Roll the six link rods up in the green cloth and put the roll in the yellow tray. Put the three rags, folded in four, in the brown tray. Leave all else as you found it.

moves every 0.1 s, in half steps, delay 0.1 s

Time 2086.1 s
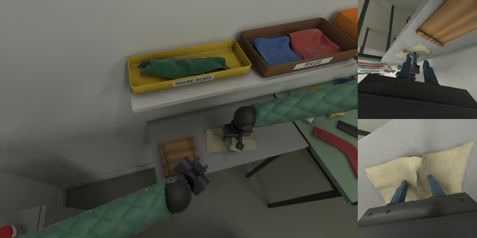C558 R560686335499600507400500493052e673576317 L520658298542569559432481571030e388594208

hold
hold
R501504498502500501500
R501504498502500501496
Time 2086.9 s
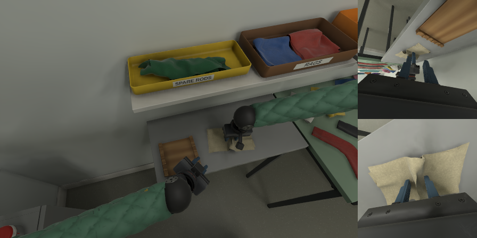C558 R560686335499600507400500493036e673576317 L520658298542569559432481571030e388594208

hold
R501504498502500501496
hold
R501504498499498502494
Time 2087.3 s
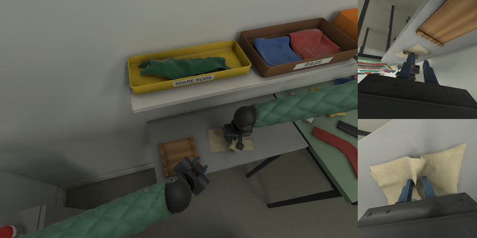C558 R560686335499600507400499493027e673576317 L520658298542569559432481571030e388594208

hold
R504504498500500500495
hold
R501504498502500501495
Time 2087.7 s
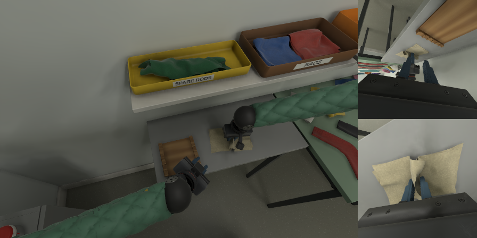C558 R560686335499600507400500493016e673576317 L520658298542569559432481571030e388594208

hold
R503504497500500500496
R503504497500500500500
R504504498500500500495
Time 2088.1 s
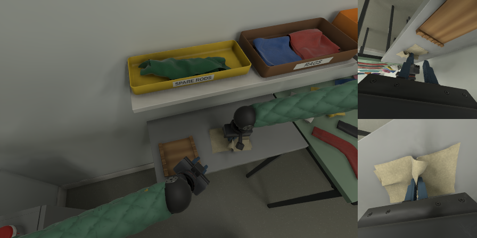C558 R560686335499600507400499493006e673576317 L520658298542569559432481571030e388594208

hold
R504504498
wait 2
R503492497502500501500e493498502
R504480495504500501500e496490502
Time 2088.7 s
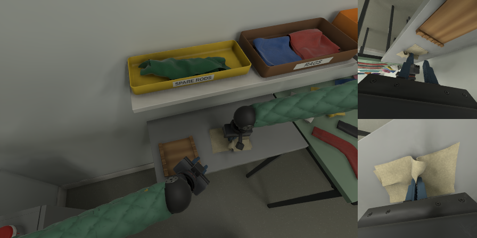C558 R560686335499600507400499493003e673576317 L520658298542569559432481571030e388594208

R502468494e499484502
R504462493504500501500
R502458491506500500500
R502458491507500501500
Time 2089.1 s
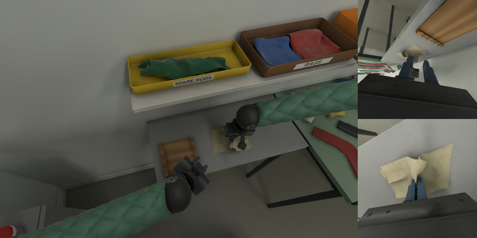C558 R560680334498599510400499493003e675572317 L520658298542569559432481571030e388593208

R502462491507500501500
R505466491509500502500
R506468490509498502500
R507468485509500502500
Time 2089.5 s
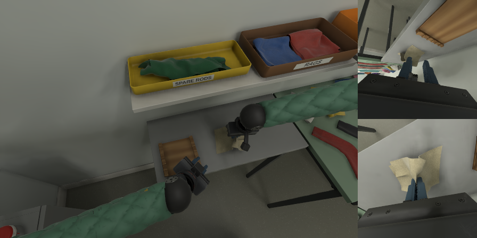C558 R560672332497599517400498492003e678568316 L520658298542569559432481571030e388593208

R507468482507500501500
R507468482506500502500
R507466480503502503500
R510464479502504501500e507484498
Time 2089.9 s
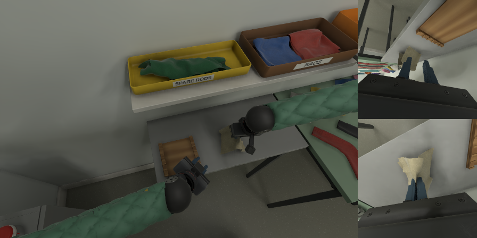C558 R562666329496598521400497493003e681565315 L520658298542569559432481571030e388593208

R511460475500506500500e507482498
R512456474499510502500e510482495 Le502500507
R511458472499510502500
R511460475499510502500
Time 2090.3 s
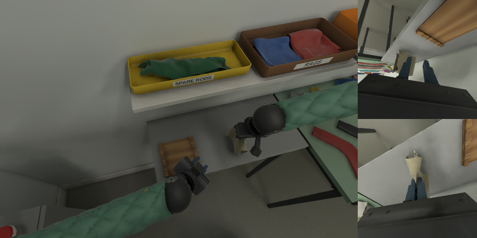C558 R564658324496598521400497499003e684560314 L520658298542569559432481571030e388593208

R509466481500510503500
R509474484500508503500
R506486490499504502500
hold
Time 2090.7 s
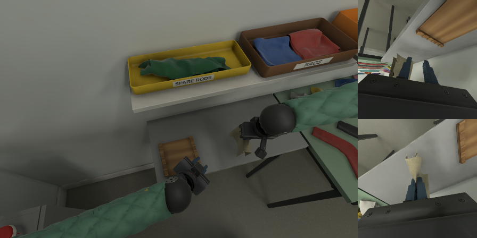C558 R565652321496598521400495504003e686558312 L520658298542569559432481571030e388593208

hold
hold
hold
hold
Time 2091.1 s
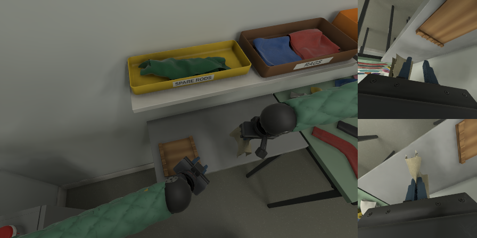C558 R565653321496598520400495504003e686558312 L520658298542569559432481571030e388593208

hold
hold
hold
hold
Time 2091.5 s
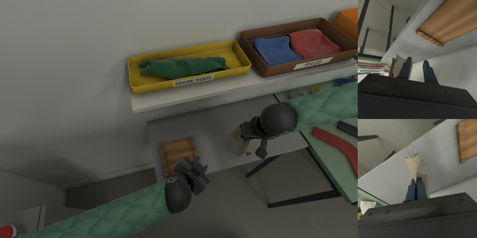C558 R565653321496598520400495504003e686558312 L520658298542569559432481571030e388593208

hold
hold
hold
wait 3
R503490497500508503500
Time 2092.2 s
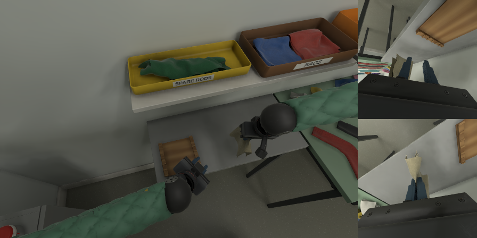C558 R565653321496598520400495504003e686558312 L520658298542569559432481571030e388593208

R503484497499516504500
R505480497498520506500
R505478497498522506500
R507476495498526506500
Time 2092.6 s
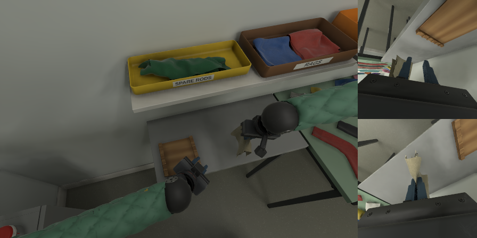C558 R565650320496598520401493513003e688558312 L520658298542569559432481571030e388593208

R505474494496528507500
R507472495498530509500e510496495
R507470495498532509500
R507468495498534509500
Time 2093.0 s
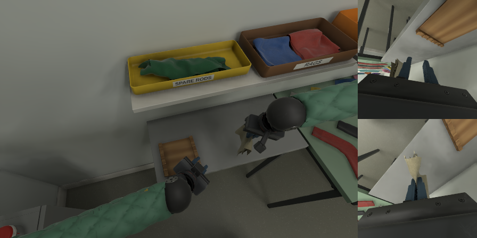C558 R566645320494598519407488535003e691557310 L520658298542569559432481571030e388593208

R507468495496532507500
R507468495496534510500
R505468494496534510500
R505466494496534510500
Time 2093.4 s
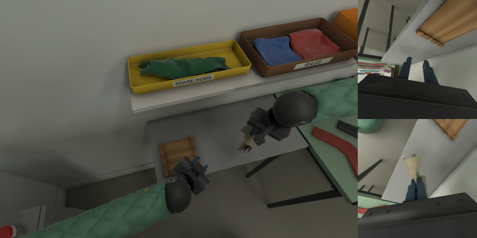C558 R567639319492598518419483556003e695557308 L520658298542569559432481571030e388593208

R505464497495534509500
R505464497495534509500e510492495
R505464497498532509500
R504462495498532509500
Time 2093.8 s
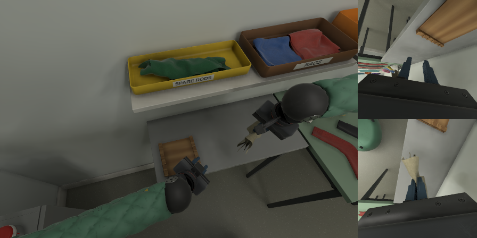C558 R568632318490598517436481574003e697555307 L520658298542569559432481571030e388593208

R505462494495532509500
R504460495494532510500
R504458495494534510500
R504458495493534508500
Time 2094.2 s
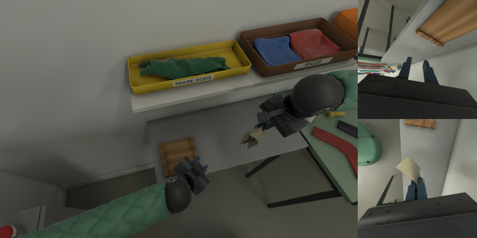C558 R568624318488598517456480588003e700553305 L520658298542569559432481571030e388593208

R504454495492534509500e504486495
R504454495492534509500
R502452494494534510500
R502452494492534509500
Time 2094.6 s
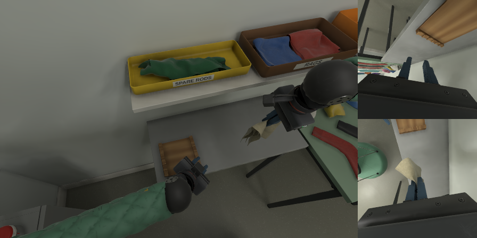C558 R569615317486598515480482596003e702550303 L520658298542569559432481571030e388593208

R503450497491534511500
R503450497491534511500
R504448495491534511500
R504448495491534511500e504484493
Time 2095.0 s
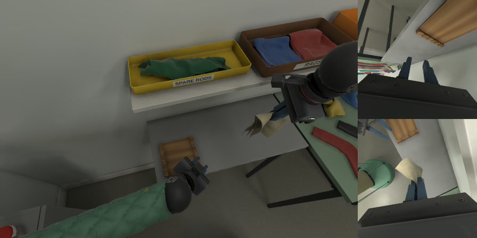C558 R569607317482598513502487599003e704548302 L520658298542569559432481571030e388593208

R503450497491534511500
R503446497491534511500
R504448498491532508500
R504448498491534508500
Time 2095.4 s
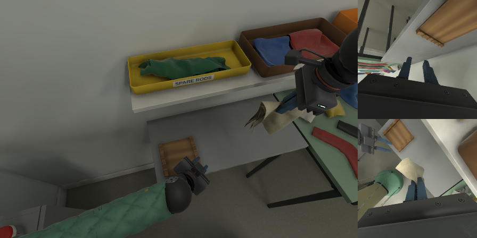C558 R569596316478597512527495596003e707545300 L520658298542569559432481571030e388593208

R504444498489534509500
R504442501488534511500e507484492
R506440502488536511500e508480491
R506436502488536511500
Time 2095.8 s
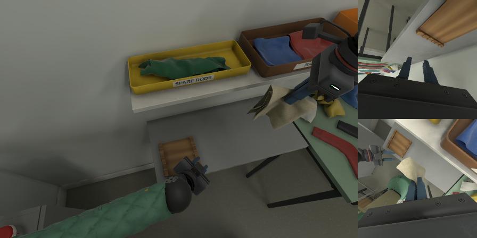C558 R570585317475596510549504587003e709541298 L520658298542569559432481571030e388593208

R506436502488536511500
R506438505488534511500
R505436507487534509500
R505442507487532509500
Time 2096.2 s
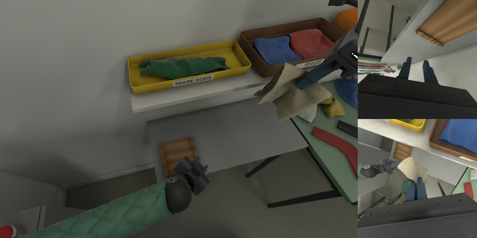C558 R571571318469595509571517568003e711536295 L520658298542569559432481571030e388593208

R505446507488530508500e502482494
R506450508488528508500
R506456511489524506500
R504460517489522506500
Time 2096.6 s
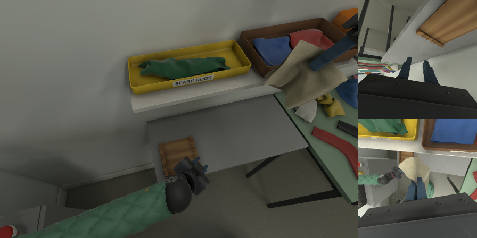C558 R572562320466594507581526552003e712533293 L520658298542569559432481571030e388593208

R503462527489522506500
R501466538489520506500
R498468551490520505500
R497472558490516505500e478496516
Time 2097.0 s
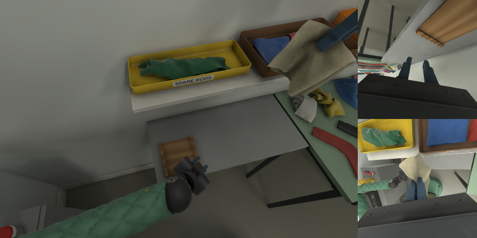C558 R572553327462592505587534535003e711531294 L520658298542569559432480571030e388593208

R497474561492514506500e478498516
R498478564492512506500e476502519
R496486560493508505500e473508522
R497494558493504505500e473510522
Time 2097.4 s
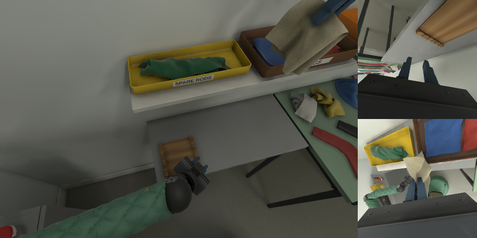C558 R571549340459591502589539524003e707531296 L520658298542569559432480571030e388593208

R498498557496502505500
R499500560496500505500
R497502561496498505500
R499506560496498505500
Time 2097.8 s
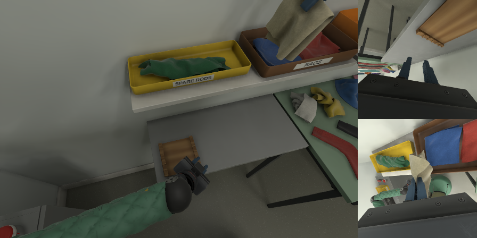C558 R571549353457590499588543522003e703533300 L520658298542569559432480571030e388593208

R500506555498498506500e470514522
R499504544
R499502531497500503500
R500500516
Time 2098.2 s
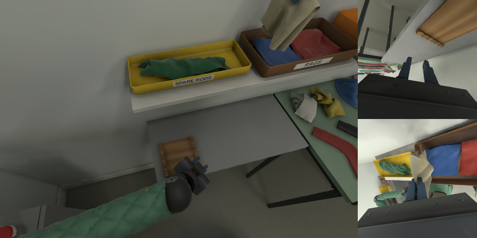C558 R570551364454589496586546523003e699535302 L520658298542569559432481571030e388593208

hold
hold
hold
hold
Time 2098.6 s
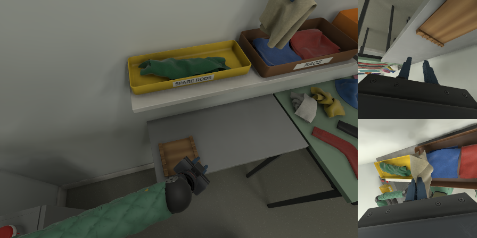C558 R570551366454589495586546522003e699535303 L520658298542569559432481571030e388593208

hold
R503498497
R508502497
R515506497500502503500
R522510496499502504500
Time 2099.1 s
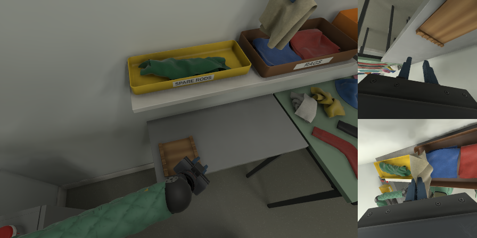C558 R571552366453588496586547522003e701536302 L520658298542569559432481571030e388593208

R525514495
R527518497497500503500
R527518499497502503500
R528520501498502506500
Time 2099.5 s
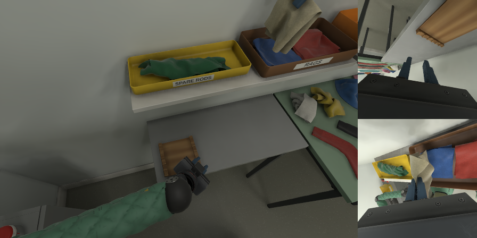C558 R577556366451587495585549520003e705540300 L520658298542569559432481571030e388593208

R528520501
R533522505499500504500e518522492
R533522505499500504500e514516493
R533524505498500506500
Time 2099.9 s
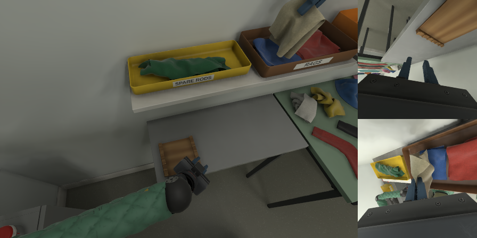C558 R582560367449586494583551520003e709543298 L520658298542569559432481571030e388593208

R533526505500500506500
R533526505500500506500
R533524505499500504500
R530524502498500506500
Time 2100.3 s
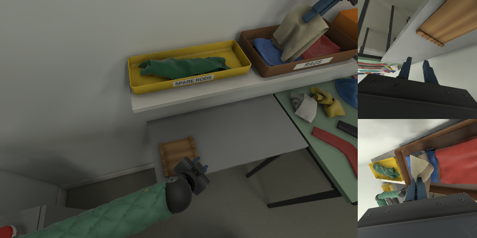C558 R590567368445583494581555520003e716548293 L520658298542569559432480571030e388593208

R529524504
R529526504499500504500
R529524504499500504500
R529526504499500507500
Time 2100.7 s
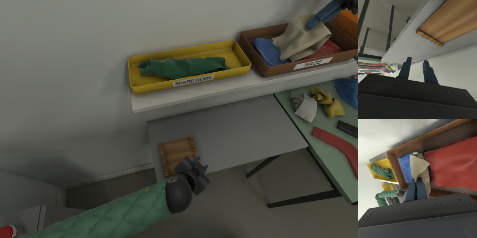C558 R596573370442581493579558519003e720552290 L520658298542569559432480571030e388593208

R527526505e508516494
R524524503499500504500
R520522501499500504500
R516518500
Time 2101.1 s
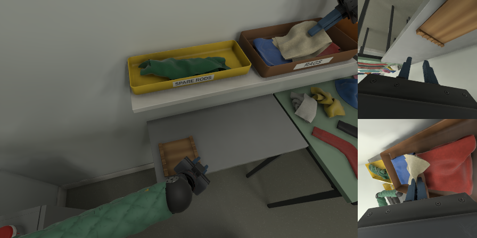C558 R601579371439579492577561519003e724555287 L520658298542569559432480571030e388593208

R511514499
R508508499
R506504500
hold
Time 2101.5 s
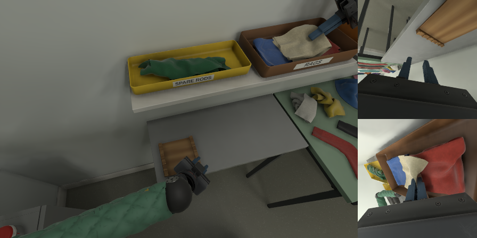C558 R603581371439579492577561519003e725557286 L520658298542569559432480571030e388593208

R500498497
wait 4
R495496496
hold
hold
hold
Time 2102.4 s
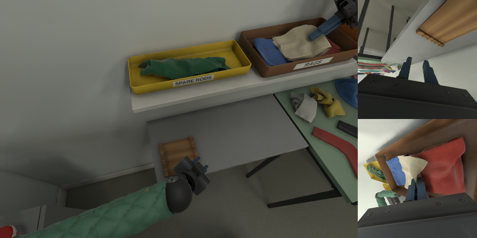C558 R603582371439579492577561519003e725557286 L520658298542569559432480571030e388593208

R503498497
R504502498
R507504498
R506504500
hold
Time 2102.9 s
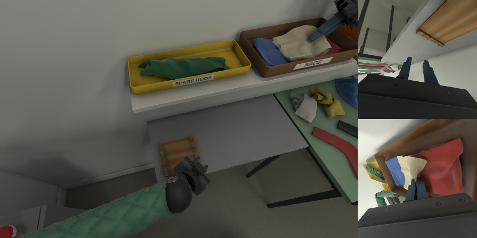C558 R604582371439579492577561519003e725557286 L520658298542569559432480571030e388593208

R500498497
hold
hold
R497496497500500500510
R495494496
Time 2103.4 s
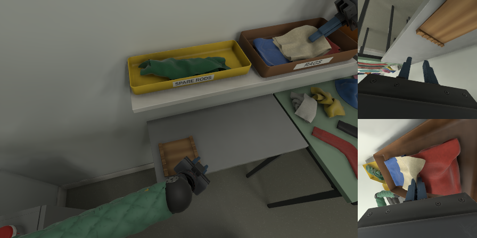C558 R604583372439579492577561519003e726558286 L520658298542569559432480571030e388593208

R494492495
R494490495
R500488497
R508484499500500500504
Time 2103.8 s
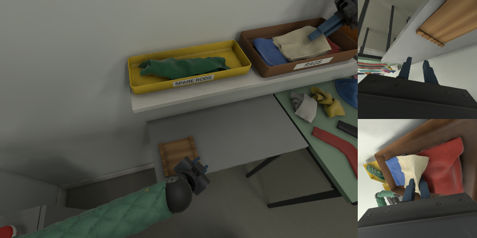C558 R604582371439579492577561519013e725557286 L520658298542569559432480571030e388593208

R518478500
R521472500
R520470499
R514468499500500500504e492486506
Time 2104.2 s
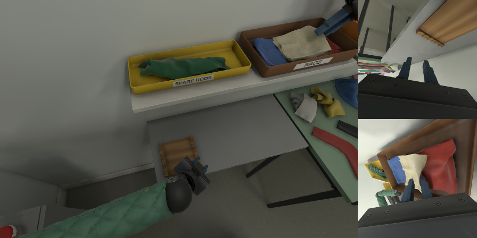C558 R607578372439579492577561519017e726557285 L520658298542569559432480571030e388593208

R508464497501500498500
R504460493502500494503
R502456489504500490500
R500454487505502485503
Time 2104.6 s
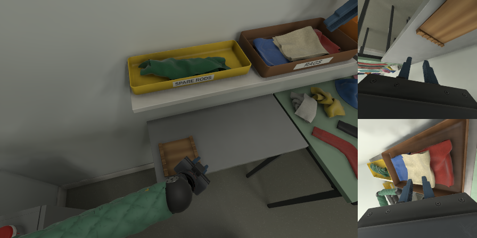C558 R609571371441581493578559519024e727553284 L520658298542569559432480571030e388594208

R502450486506502484500
R503454487505502485503
R504462490503500487500
R502470491502500489500
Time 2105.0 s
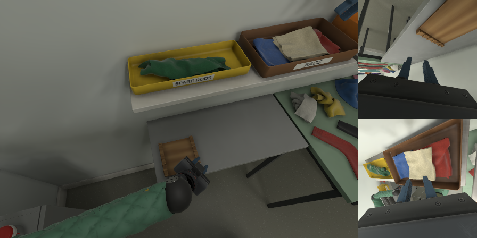C558 R610561369451587497585549520030e725547285 L520658298542569559432480571030e388594208

R500482494
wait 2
R500496497
R500496494500500500508 L500496497500500500508
R501496480501500498500 L498492496
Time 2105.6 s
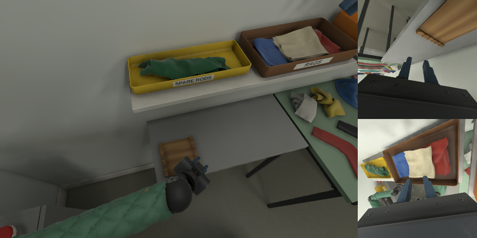C558 R610559369453588497586546520030e724546286 L520658298542569559432480571030e388594208

R503494463504500498517 L497488492498500499517
R505492449504500498500 L495482488
R507492440504500495508 L495478488497500500508
R508494433504500495500 L493476486496500499500
